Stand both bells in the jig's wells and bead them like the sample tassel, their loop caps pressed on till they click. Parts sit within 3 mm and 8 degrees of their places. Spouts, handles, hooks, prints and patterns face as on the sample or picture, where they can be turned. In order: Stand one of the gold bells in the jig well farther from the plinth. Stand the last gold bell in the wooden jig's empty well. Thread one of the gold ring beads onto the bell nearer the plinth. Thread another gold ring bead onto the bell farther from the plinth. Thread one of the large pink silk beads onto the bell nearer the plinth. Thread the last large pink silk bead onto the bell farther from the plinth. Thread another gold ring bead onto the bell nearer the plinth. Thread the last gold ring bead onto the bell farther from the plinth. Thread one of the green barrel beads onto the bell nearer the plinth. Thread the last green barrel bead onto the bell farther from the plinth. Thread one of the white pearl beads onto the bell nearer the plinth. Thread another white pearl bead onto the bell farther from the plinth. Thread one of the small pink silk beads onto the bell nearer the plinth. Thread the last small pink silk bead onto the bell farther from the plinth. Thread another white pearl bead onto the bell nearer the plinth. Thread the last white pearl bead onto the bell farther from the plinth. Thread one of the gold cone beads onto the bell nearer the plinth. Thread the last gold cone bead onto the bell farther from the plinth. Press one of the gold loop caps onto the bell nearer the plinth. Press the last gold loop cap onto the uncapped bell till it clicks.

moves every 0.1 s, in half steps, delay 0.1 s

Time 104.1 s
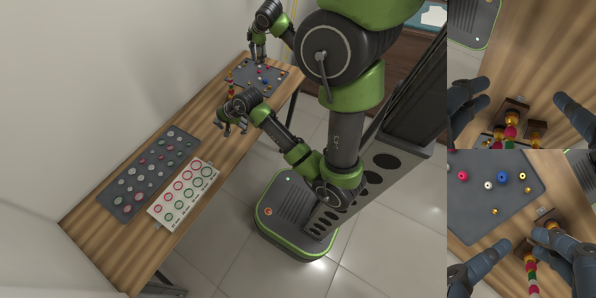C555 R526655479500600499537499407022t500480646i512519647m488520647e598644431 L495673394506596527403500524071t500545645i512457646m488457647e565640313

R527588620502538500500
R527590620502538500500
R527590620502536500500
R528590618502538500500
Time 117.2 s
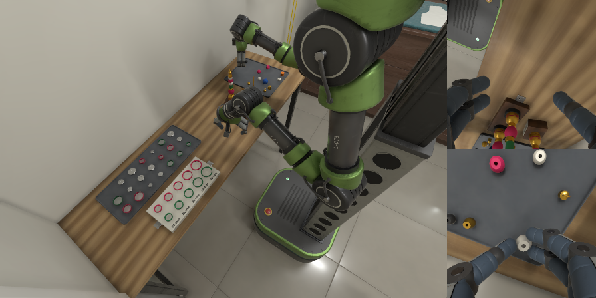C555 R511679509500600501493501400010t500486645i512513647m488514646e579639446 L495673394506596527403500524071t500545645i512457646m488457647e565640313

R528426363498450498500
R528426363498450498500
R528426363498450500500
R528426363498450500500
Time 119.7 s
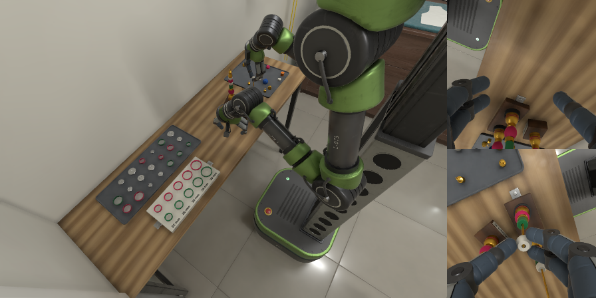C555 R521659454500600499559499419010t500486646i512513647m488514646e605645427 L495673394506596527403500524071t500545645i512457646m488457647e565640313

R502564498
R502542498t500501500i500499500m500499500
Rt500499500i500501500m500501500
Rt500498500i500502500m500503500
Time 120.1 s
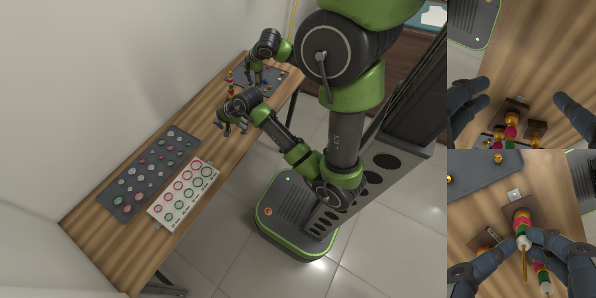C555 R521670454500600499559499419010t500486646i512513647m488514646e610645426 L495673394506596527403500524071t500545645i512457646m488457647e565640313

Rt500496500i500504500m500504500
Rt500495500i500505500m500505500
Rt500494500i500505500
hold
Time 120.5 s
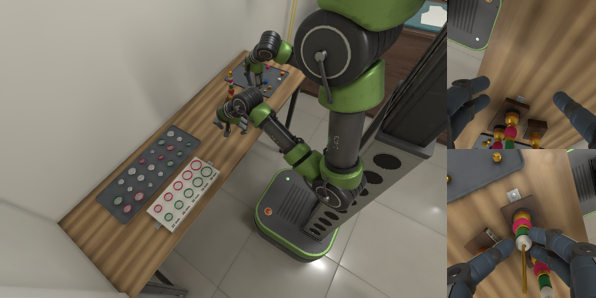C555 R521671453500600500559500419017t500482646i512517647m488518646e611645426 L495673394506596527403500524071t500545645i512457646m488457647e565640313

hold
R502480500m500501500
R502456500
R500418500
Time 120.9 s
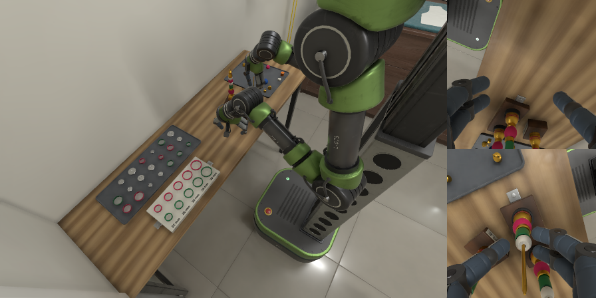C555 R521671453500600500559500419024t500478646i512520647m488520646e611645426 L495673394506596527403500524071t500545645i512457646m488457647e565640313

R503390505
R506378525500504500500
R514388551500506500500
R519436582500510498500
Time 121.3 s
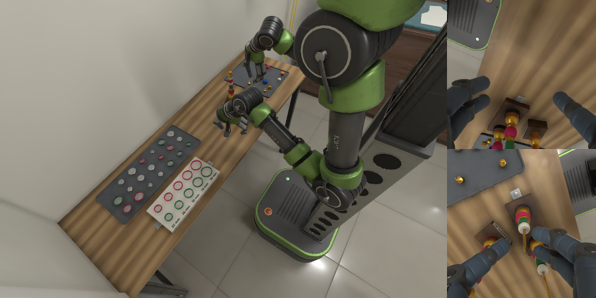C555 R521657455500600500559500419025t500478646i512520647m488520646e604645427 L495673394506596527403500524071t500545645i512457646m488457647e565640313

R525490607500512498500
R528538618502514498500
R529568620502514500500
R528584616502514500500
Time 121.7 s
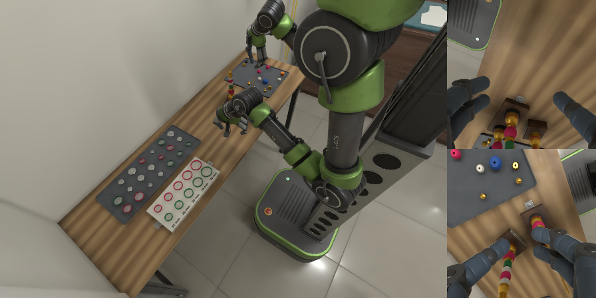C555 R524651469500600499554499416025t500478646i512520647m488520646e599645430 L495673394506596527403500524071t500545645i512457646m488457647e565640313

R527592612502514500500
R525596611502514500500
R525598609502514500500
R525598609502514502500
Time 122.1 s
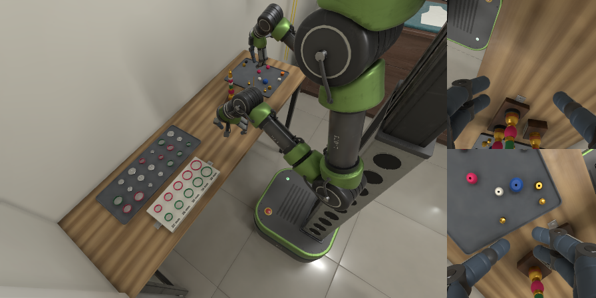C555 R528664486501600499548499412025t500478646i512520647m488520646e602645430 L495673394506596527403500524071t500545645i512457646m488457647e565640313

R527598610502514502500
R527596610502514500500
R524592605502514500500
R520578588
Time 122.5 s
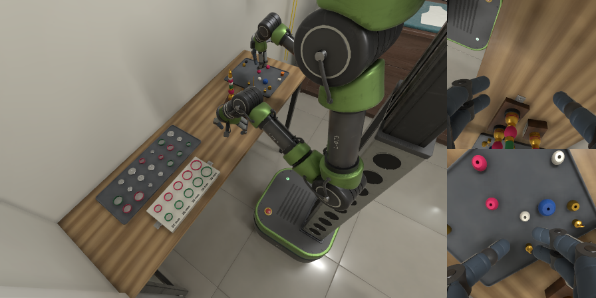C555 R532679503500600499541499409025t500478646i512520647m488520646e601645432 L495673394506596527403500524071t500545645i512457646m488457647e565640313

R516562567502508500500
R511538542
hold
hold
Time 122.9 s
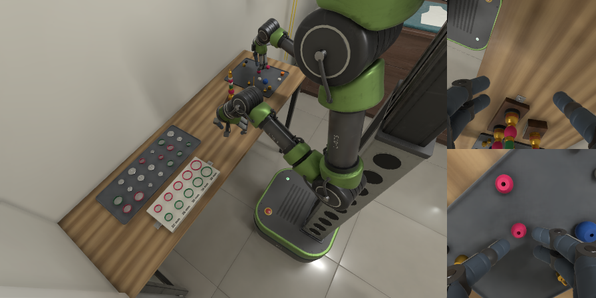C555 R534690515501600499537499407025t500478646i512520647m488520646e598644436 L495673394506596527403500524071t500545645i512457646m488457647e565640313

hold
hold
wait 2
R498498498
hold
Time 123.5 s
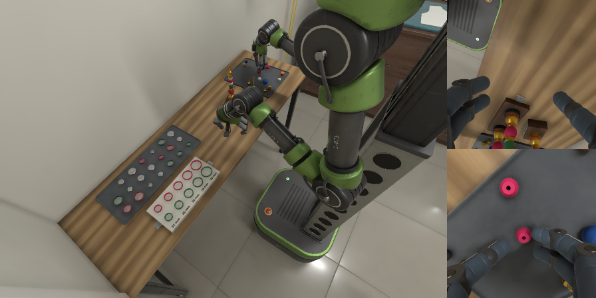C555 R535691516500600500536500407025t500478646i512520647m488520646e598644437 L495673394506596527403500524071t500545645i512457646m488457647e565640313

hold
hold
hold
R500512498
R500524498
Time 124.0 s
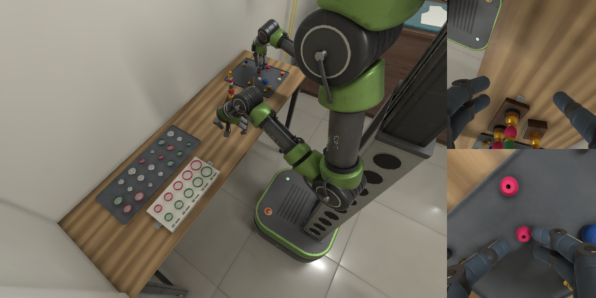C555 R534691516500600500536500407025t500478646i512520647m488520646e598644437 L495673394506596527403500524071t500545645i512457646m488457647e565640313

R501534496
R502534498t500505500i500495500m500496500
R502526498i500494500m500490500
R502516498t500505500m500494500
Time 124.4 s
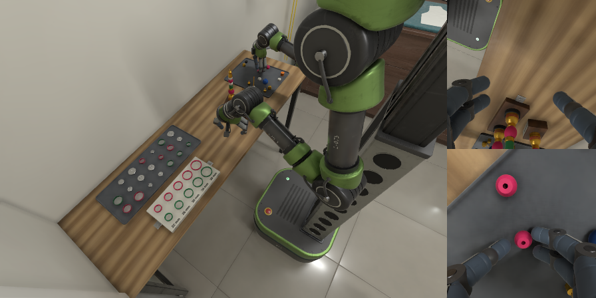C555 R534696516500600500536500407021t500480646i512518647m488519646e598644436 L495673394506596527403500524071t500545645i512457646m488457647e565640313

R502508498t500506500i500494500m500495500
Rt500501500i500498500m500499500
Rt500502499i500498499m500498499
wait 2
Rm500499500
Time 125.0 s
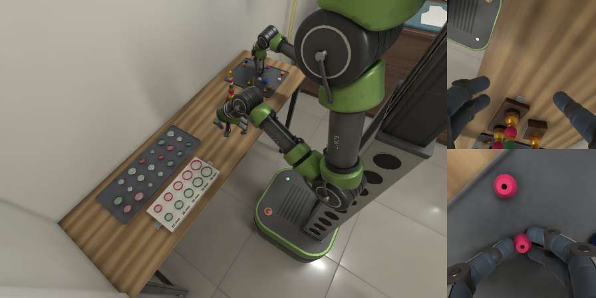C555 R534697516500600500536500407013t500483645i512514647m488514646e599644436 L495673394506596527403500524071t500545645i512457646m488457647e565640313

R500498498
R501480494
R498458488
R490430464500496502500
R482412436500490500500
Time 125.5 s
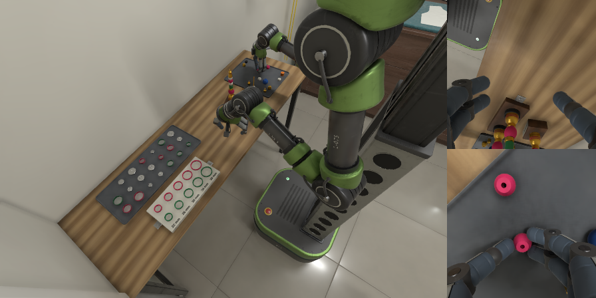C555 R534694515500600500536500407013t500483645i512514647m488514647e599644436 L495673394506596527403500524071t500545645i512457646m488457647e565640313

R472406408500486500500
R467406391500482500500
R464408383500480500500
R464410381500480500500
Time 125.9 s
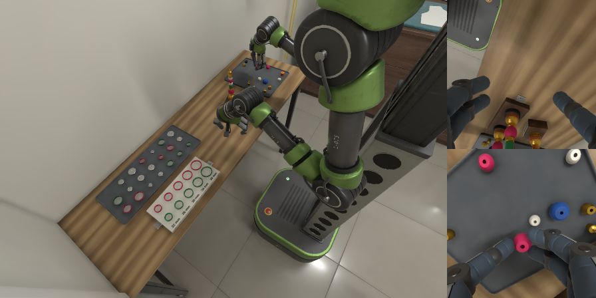C555 R530680502500600501543501410013t500483645i512515647m488514647e601645433 L495673394506596527403500524071t500545645i512457646m488457647e565640313

R465412379498480500500
R463412379498480500500
R463412379498480500500
R463412379498480502500
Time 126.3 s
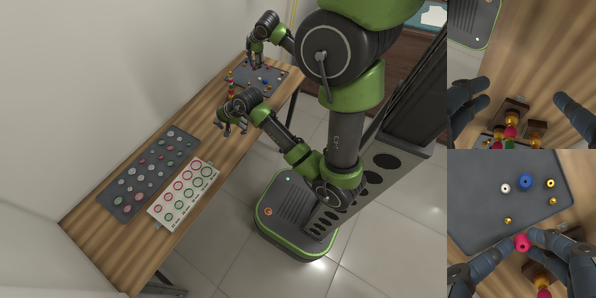C555 R524667484500600501552501415013t500483645i512515647m488514647e602645430 L495673394506596527403500524071t500545645i512457646m488457647e565640313

R461416376498480500500
R460422372498478500500
R458432368498480500500
R459446364498480500500
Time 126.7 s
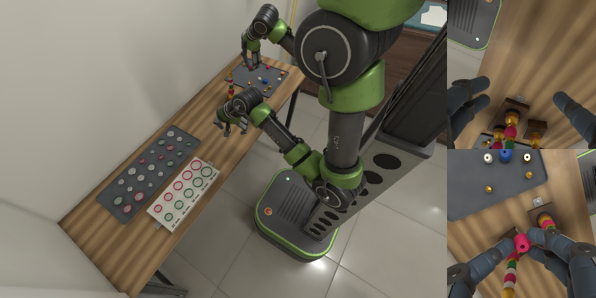C555 R517654466500600501561501421013t500483645i512515647m488514647e598645430 L495673394506596527403500524071t500545645i512457646m488457647e565640313

R458462360498482502500
R459478362498482500500
R464488381498484500500
R472496406500488500500
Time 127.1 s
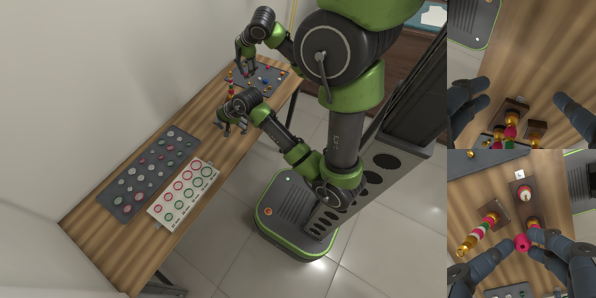C555 R510648445500600501569501428013t500483645i512515647m488514647e592644428 L495673394506596527403500524071t500545645i512457646m488457647e565640313

R483498441
hold
hold
hold
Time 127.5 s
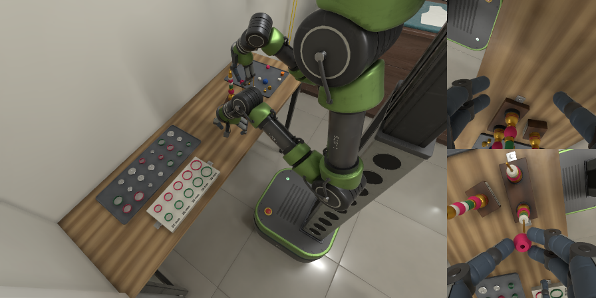C555 R507648436500600501572501430013t500483645i512515647m488514647e589643426 L495673394506596527403500524071t500545645i512457646m488457647e565640313

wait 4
R504500501
hold
hold
hold
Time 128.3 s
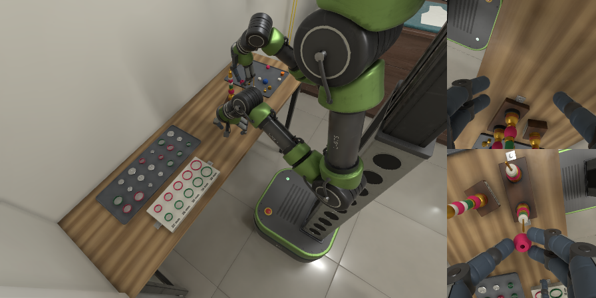C555 R507648435500600501572500430013t500483645i512515647m488514647e589643426 L495673394506596527403500524071t500545645i512457646m488457647e565640313

hold
R504512499
R505526497498498500500
R505534497
R502534498
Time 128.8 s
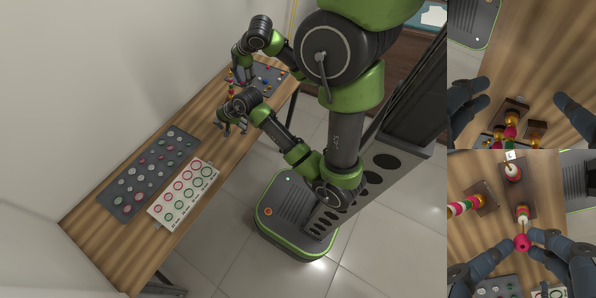C555 R508650435500600500572500431013t500483645i512515647m488514647e590644426 L495673394506596527403500524071t500545645i512457646m488457647e565640313

R502532500
R502536500
R502552498
R502566498
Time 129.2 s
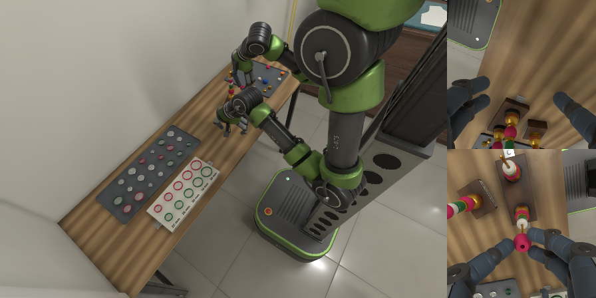C555 R508656435500600500572500431013t500483645i512515647m488514647e594644426 L495673394506596527403500524071t500545645i512457646m488457647e565640313

R502566498
R504556499t500501500i500499500
R502536500m500499500
Rt500499500i500501500m500501500
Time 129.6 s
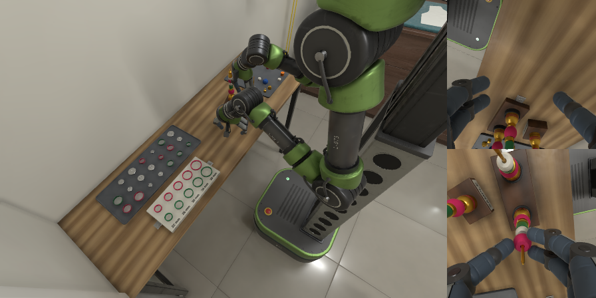C555 R508665435500600500572500431014t500483646i512515647m488514647e598645426 L495673394506596527403500524071t500545645i512457646m488457647e565640313

R500508500t500498500i500502500m500503500
Rt500496500i500504500m500504500
Rt500496500i500504500m500505500
Ri500504500m500504500
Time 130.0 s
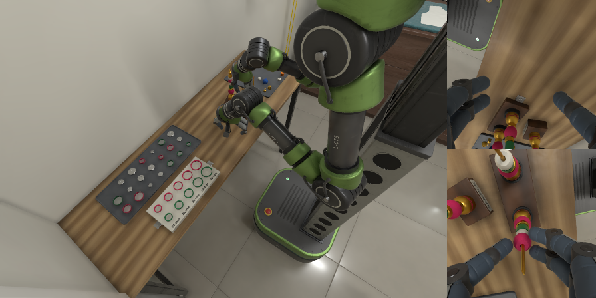C555 R508667435500600500572500431019t500481646i512517647m488517647e599645426 L495673394506596527403500524071t500545645i512457646m488457647e565640313

Rm500503500
hold
R502496498
R502478498
R504454501
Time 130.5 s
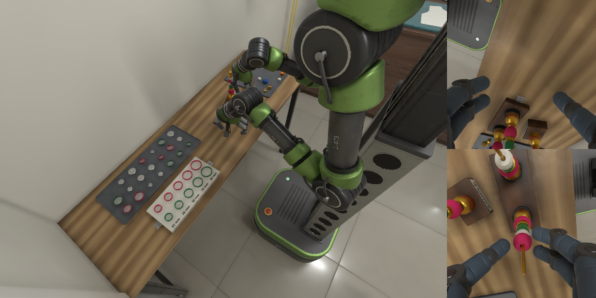C555 R508667435500600500572500431025t500478646i512520647m488520647e599645426 L495673394506596527403500524071t500545645i512457646m488457647e565640313

R507420509
R514398525500502500500
R527410557500508500500
R544438590500514500500
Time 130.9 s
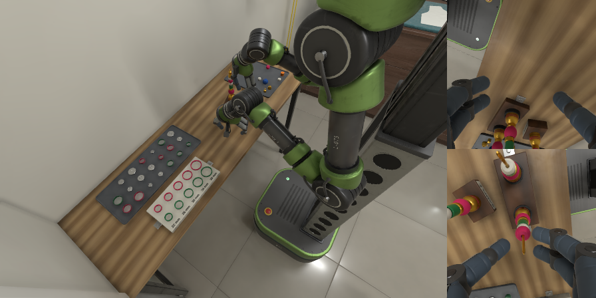C555 R508658436500600500572500431025t500478646i512520647m488520647e596644426 L495673394506596527403500524071t500545645i512457646m488457647e565640313

R556468616500518500500
R562486631502520500500
R565498636502520500500
R565506638502522500500
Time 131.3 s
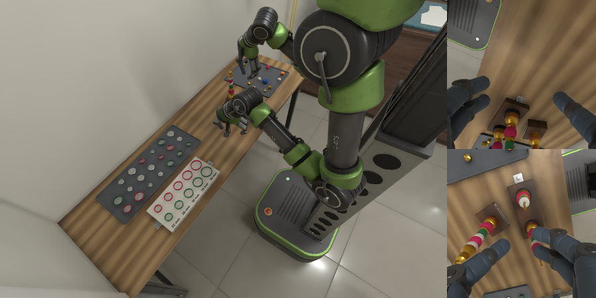C555 R515650452500600499567500425025t500478646i512520647m488520647e596644428 L495673394506596527403500524071t500545645i512457646m488457647e565640313

R563516636502522500500
R562526633502522500500
R562542630502522498500
R561554625502520498500
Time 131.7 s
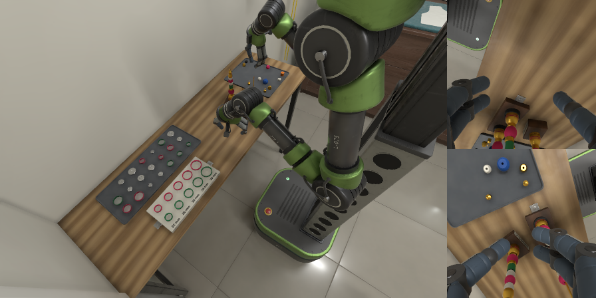C555 R524652473499600499558500418025t500478646i512520647m488520647e600645430 L495673394506596527403500524071t500545645i512457646m488457647e565640313

R558568621502520500500
R554578616502520500500
R551586610502522500500
R550592607502522500500
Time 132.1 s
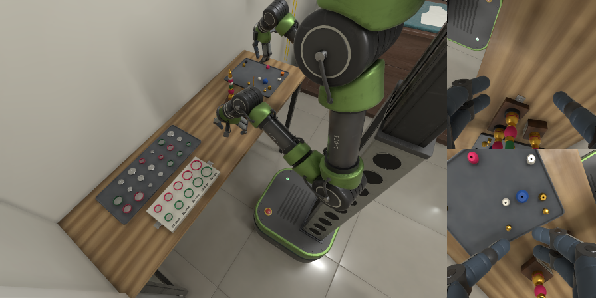C555 R533661492500600499548500413025t500478646i512520647m488520647e603645430 L495673394506596527403500524071t500545645i512457646m488457647e565640313

R550594605502520500500
R550596605502520500500
R548594603502520500500
R547592601502520500500
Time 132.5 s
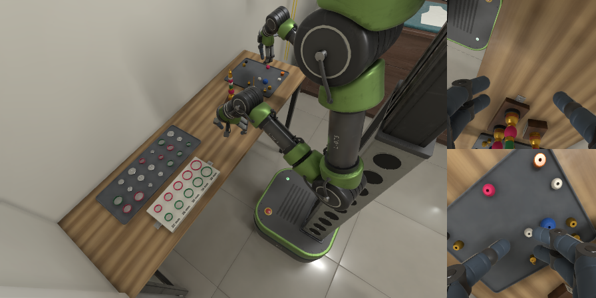C555 R541676508500600500538500408025t500478646i512520647m488520647e603645431 L495673394506596527403500524071t500545645i512457646m488457647e565640313

R539578585502516500500
R530560566502512500500
R520536540502508500500
hold
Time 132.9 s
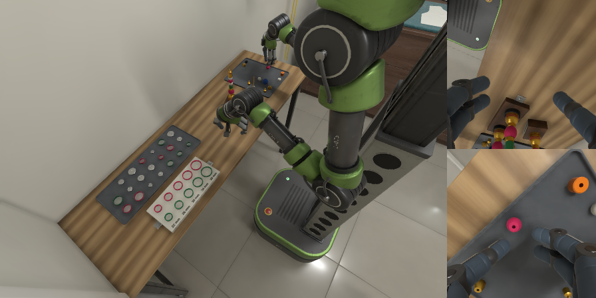C555 R547689522500600499530500405025t500478646i512520647m488520647e601644436 L495673394506596527403500524071t500545645i512457646m488457647e565640313

R505506507
hold
hold
hold
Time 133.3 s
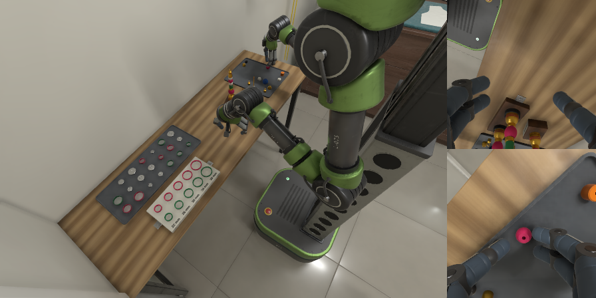C555 R548691525499600500528500404025t500478646i512520647m488520647e601644437 L495673394506596527403500524071t500545645i512457646m488457647e565640313

hold
hold
R501498496
hold
hold
R500498498
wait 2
R500510498
R498522498
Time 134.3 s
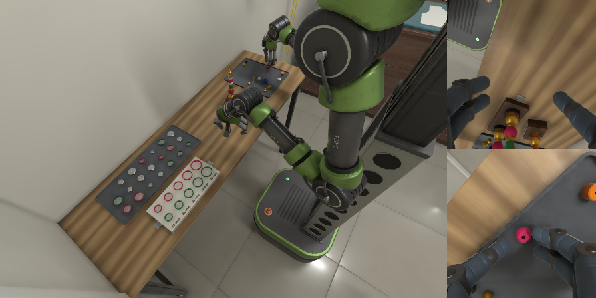C555 R548691525499600500528500404025t500478646i512520647m488520647e601644437 L495673394506596527403500524071t500545645i512457646m488457647e565640313

R498532498
R500534498t500505500i500495500m500496500
R500528498i500494500m500495500
Rt500505500m500495500
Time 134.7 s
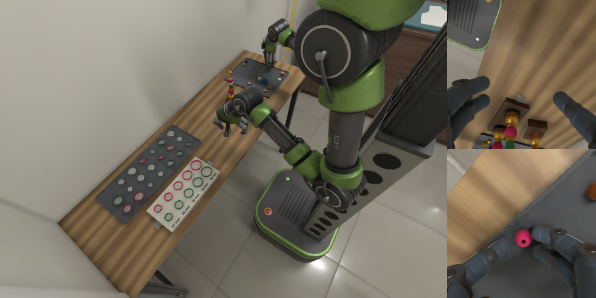C555 R548695525500600500528500404023t500479646i512520647m488520647e601644436 L495673394506596527403500524071t500545645i512457646m488457647e565640313

Rt500506500i500494500m500495500
Rt500505500i500495500m500495500
Rt500502499i500498499m500498499
hold
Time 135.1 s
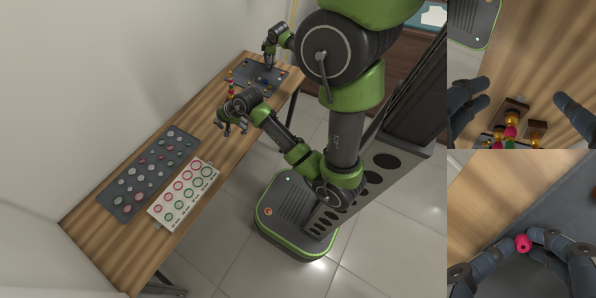C555 R548697525499600500528500404013t500484646i512514648m488515647e601644436 L495673394506596527403500524071t500545645i512457646m488457647e565640313

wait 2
R501478494
R496456485500498498500
R486432459500494498500
R475420429500490500500
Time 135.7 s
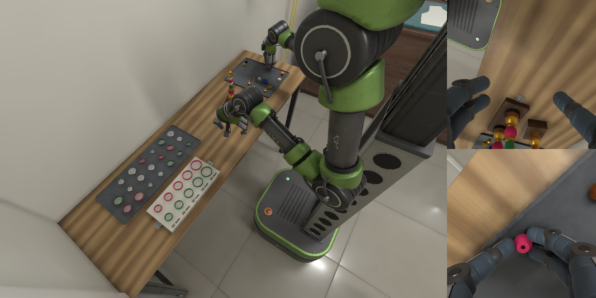C555 R548695524500600500528500404014t500484645i512515647m488515646e601644436 L495673394506596527403500524071t500545645i512457646m488457647e565640313

R465416401500486500500
R460418384500484500500
R457420376498482500500
R456422373498482500500
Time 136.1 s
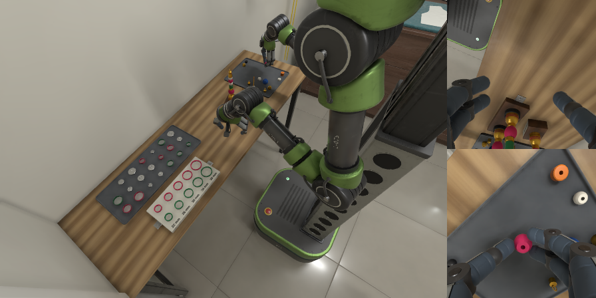C555 R543683512500600501534501406014t500484645i512515647m488515646e604645431 L495673394506596527403500524071t500545645i512457646m488457647e565640313

R454424373498482500500
R456424371498482500500
R454424371498482500500
R454424371498482500500
